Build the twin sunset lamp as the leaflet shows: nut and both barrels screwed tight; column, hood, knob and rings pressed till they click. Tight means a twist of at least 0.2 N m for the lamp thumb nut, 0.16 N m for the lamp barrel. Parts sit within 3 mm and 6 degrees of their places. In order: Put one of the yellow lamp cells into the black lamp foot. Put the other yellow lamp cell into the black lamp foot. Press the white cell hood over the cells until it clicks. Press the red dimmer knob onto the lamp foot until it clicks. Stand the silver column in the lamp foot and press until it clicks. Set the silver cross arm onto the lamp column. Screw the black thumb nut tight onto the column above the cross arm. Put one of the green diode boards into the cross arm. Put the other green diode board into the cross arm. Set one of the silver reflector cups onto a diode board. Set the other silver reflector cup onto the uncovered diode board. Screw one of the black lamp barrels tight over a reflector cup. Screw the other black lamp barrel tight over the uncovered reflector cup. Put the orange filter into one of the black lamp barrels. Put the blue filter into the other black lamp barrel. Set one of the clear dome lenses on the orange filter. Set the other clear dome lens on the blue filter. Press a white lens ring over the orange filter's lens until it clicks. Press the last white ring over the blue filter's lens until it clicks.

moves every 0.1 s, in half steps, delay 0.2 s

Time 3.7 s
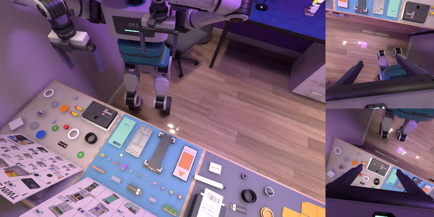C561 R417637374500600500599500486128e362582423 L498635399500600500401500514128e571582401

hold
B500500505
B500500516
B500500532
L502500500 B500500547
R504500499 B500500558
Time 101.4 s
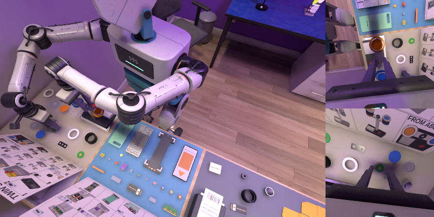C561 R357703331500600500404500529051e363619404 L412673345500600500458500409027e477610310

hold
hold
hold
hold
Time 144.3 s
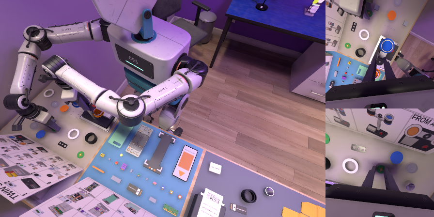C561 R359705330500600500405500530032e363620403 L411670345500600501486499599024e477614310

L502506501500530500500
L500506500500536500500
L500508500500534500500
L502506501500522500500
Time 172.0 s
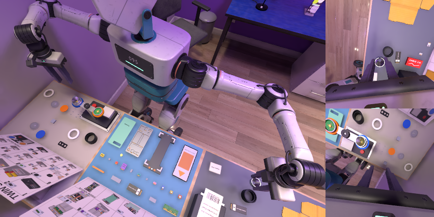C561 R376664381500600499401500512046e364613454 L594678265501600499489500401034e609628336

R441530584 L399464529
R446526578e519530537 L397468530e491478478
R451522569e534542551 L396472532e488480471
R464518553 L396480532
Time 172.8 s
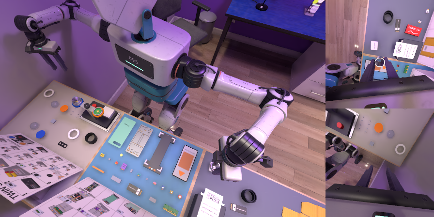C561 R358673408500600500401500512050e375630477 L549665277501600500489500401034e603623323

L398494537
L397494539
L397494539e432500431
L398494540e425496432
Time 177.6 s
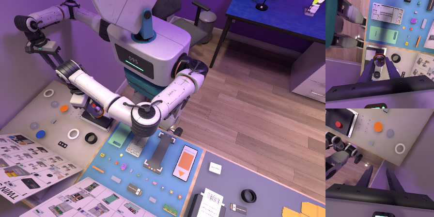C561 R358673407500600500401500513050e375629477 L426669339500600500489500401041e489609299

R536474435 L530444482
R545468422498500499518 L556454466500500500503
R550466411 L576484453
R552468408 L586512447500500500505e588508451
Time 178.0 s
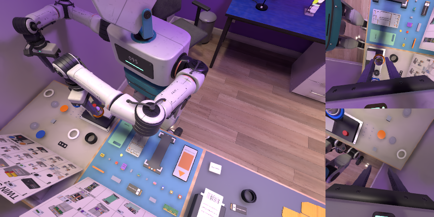C561 R365668395500600500401500512068e369622467 L432658335500600500489500401041e496604296

R552474408e473438408 L589528445
R552478408 L589530445501500498503
R553480406 L589530445
R553484406 L589530445
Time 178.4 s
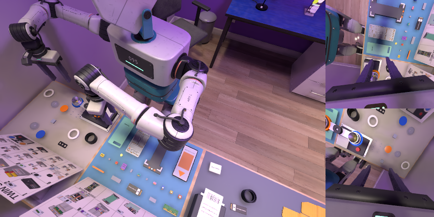C561 R378661372500600500401500512068e362609447 L454664322499600500489500401048e516607286

R553486406 L589530445
R553486406e512458398 L588528446499500497503
R553494406e518466399 L581526452
R552504408e523476402 L569522457
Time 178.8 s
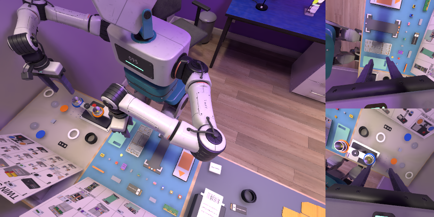C561 R389659354500600500401500512068e363600424 L471669311499600500489500401051e540614283

R548528412 L550518467
R543552421 L533512479
R538572430 L516504490
R532582438
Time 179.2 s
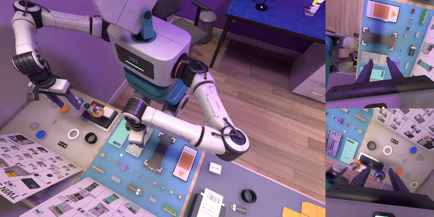C561 R400664335500600500401500512068e368598403 L483673304500600500488500401051e555618285

R530586441 L500500500
R529588443
R525582452
R519574463
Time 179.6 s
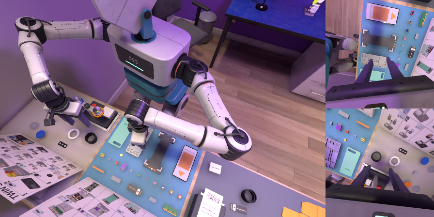C561 R409685320500600500401500512068e373605388 L483673304500600500489500401051e555618285

R509556478
R502540492e506510488
R499520497e502502496
hold
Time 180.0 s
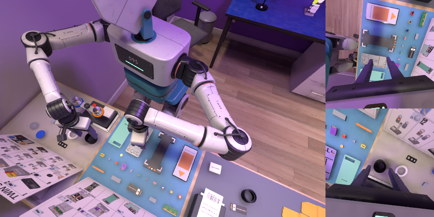C561 R411695316500600500401500512068e377611381 L483673304500600500489500401051e555618285

hold
R499500502
hold
hold
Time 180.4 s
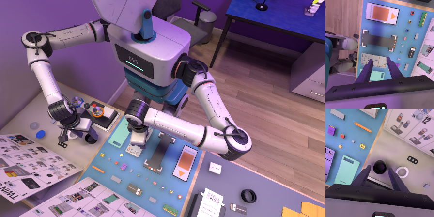C561 R411696316500600499401500512068e376611381 L483673304500600500489500401051e555618285

R499516502
R499532502
R499534502
R500526500
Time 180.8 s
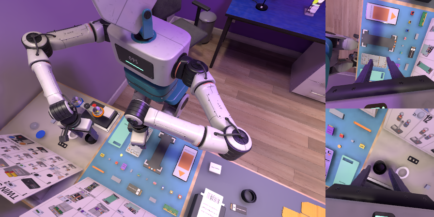C561 R411700317500600500401500512068e376613381 L483673304500600500489500401051e555618285

R500514500
R500506500
hold
R500500500502500501475
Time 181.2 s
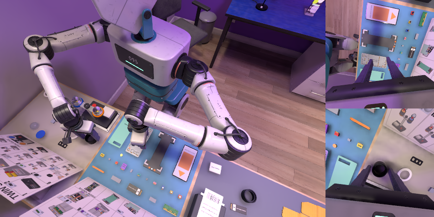C561 R411703317500600499401500512068e376615381 L483673304500600500489500401051e555618285

hold
hold
R500500500
hold
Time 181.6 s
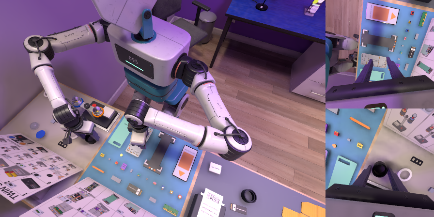C561 R411703317500600500401500512053e377615380 L483673304500600500489500401051e555618285

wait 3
R500474500 L477506502501502507497
R500446500498498499500 L449512503502504517490
R500420500498484499500 L423518505505508534500
R500404500501468498500 L408520509509512552489
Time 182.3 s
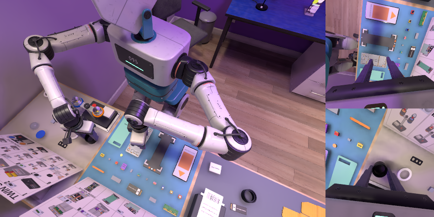C561 R411699317500600500401500512053e376612381 L480674304497600501488500401051e554619284

R499392502502456501500 L401520514513514563500e552540513
R498390508502448501500 L396518519515514566500
R492396525502440501500 L400516527515514566500
R483408545500436500500 L407514537517514567500
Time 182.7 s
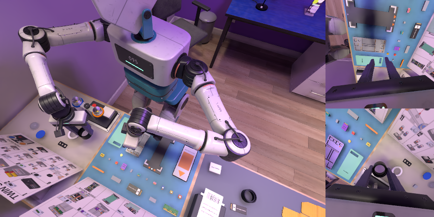C561 R410675317500600499402500481053e376603385 L457679307455589512477501403040e561628286

R476428569500438500500 L417510552520516566500
R470448586503442499500 L430510563521516565500
R470466584503450499500e469494574 L448508566520512557500
R473476574502458501500e476496569 L464504562520510549500
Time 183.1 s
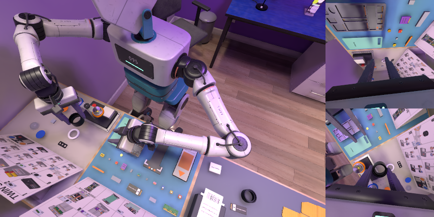C561 R406659329500600499418499443053e370599398 L440682316425561527467501406040e566641290

R475484570502462501500 L468504558518508543500
R478496565503462499500 L464506562519508541500
R478510561503462499500 L457506570517508540500
R484522539502474501500 L442508565510506528500e448598548
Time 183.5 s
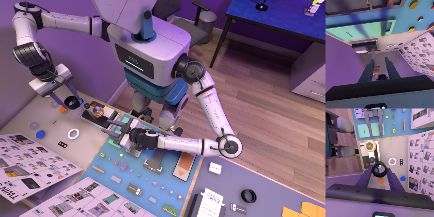C561 R400655345500600499441499419053e365600413 L431683329412526539459501409040e565661297

R494530517 L426510556503502511500e423544505
R498522504 L422510547e414514483
L431510539e420502481
R500500500 L448504527e438496486
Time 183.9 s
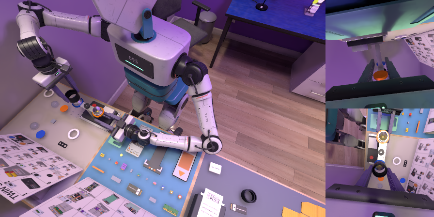C561 R397660352500600500454500411053e363603418 L415685343411509544456500410040e550675302

L466504518500500500476e457494491
L482504509e479494493
Le493496496
hold
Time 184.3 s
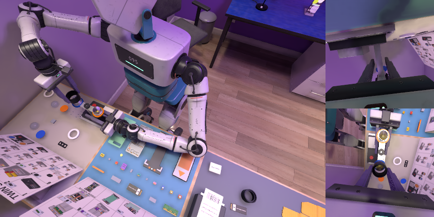C561 R397660352500600500454500411053e363603418 L407686348411508544456500410040e540675300

hold
hold
hold
L501500498500500500495
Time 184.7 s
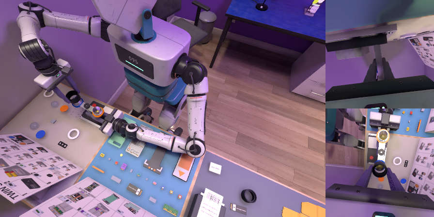C561 R397660352500600500454500411053e363603418 L407686348410508544456500410019e540675300

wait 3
L501502498
L501506498
L501508498
L501512498
hold
hold
R500514500 L501512498499500497500
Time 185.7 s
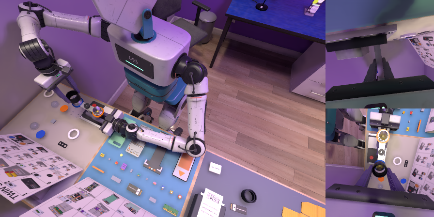C561 R397660352500600500454499411053e363603418 L407686348410508544456500410019e540676301

R498528499
R498530499
R498524499
R500514500
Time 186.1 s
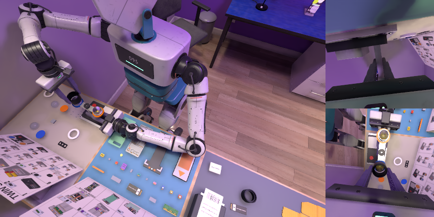C561 R397664352500600500454500411053e362605418 L407686348410508544456500410019e540676300

R500506500
hold
hold
R500502500500546500500
R500502500500596500500e504486502
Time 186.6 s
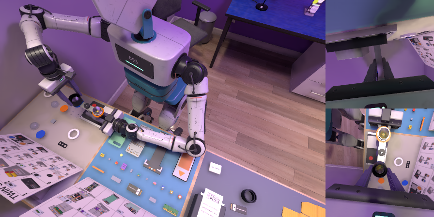C561 R397666352500600500454500411053e362606418 L407686348410508544456500410019e540676300

R500504500500612500500
R500504500500612500500
R500504500500614500500e505484503
R500504500500614500500
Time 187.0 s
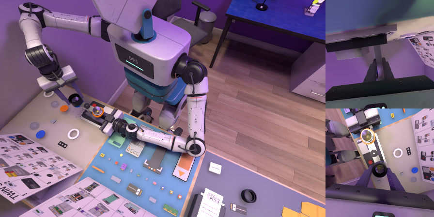C561 R397666352500600500405500469053e362604418 L407686348410508544456500410019e540676300

R500504500500612500500
R498504499500612500500
R498504499500614500500e506482501
R498502499500614500500
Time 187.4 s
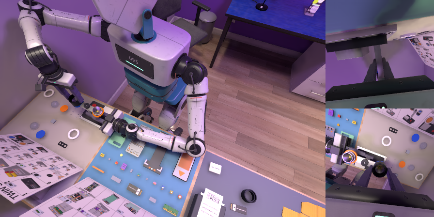C561 R398666352500600500414500552053e363601419 L407686348410508544456500410019e540675300

R498504499500614500500
R498502499500614500500
R498502499500612500500e508480502
R498502499500612500500
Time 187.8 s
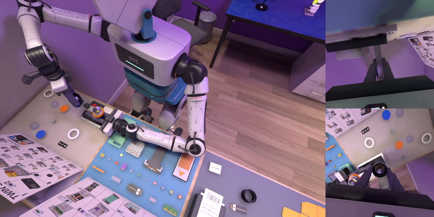C561 R398666352500600500473500596053e365597419 L407686348410508544456500410019e540676300

R498504499500614500500
R498502499500606500500
R498502499500566500500
hold
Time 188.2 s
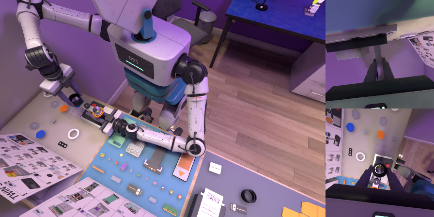C561 R398666352500600500562500579053e366593420 L407686348410508544456500410019e540676300

hold
R497502501500500500500
R497504501500500500510
R497502501500500500508
hold
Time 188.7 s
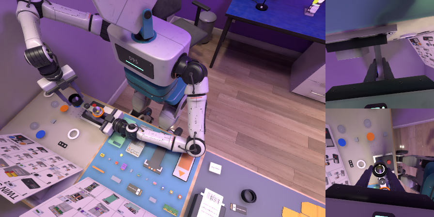C561 R398666352501600500570500572053e366593420 L407686348410508544456500410019e540675300

hold
R501502498500492500500
R501500498500450500500e500500500
R500500500500408500500
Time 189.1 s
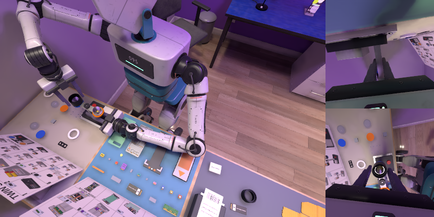C561 R398667352501600500568500573061e366593420 L407686348410508544456500410019e540676301

R498500499500390500500
R498502499500386500500
R500500500500384500500
R500500500500384500500e495514497
